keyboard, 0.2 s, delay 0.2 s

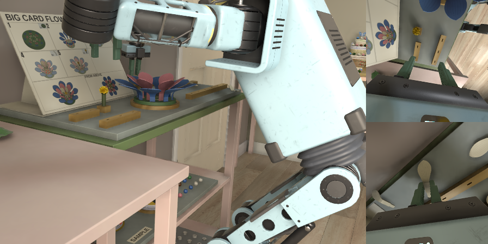R -191 222 1636, -7 99 9, 80 0 60, 16. L -197 94 1044, 1 100 0, 89 0 -45, 59. Base. Camera 1085, 1 25 97, 100 -5 0

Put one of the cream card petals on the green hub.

R> d1 r3 x3
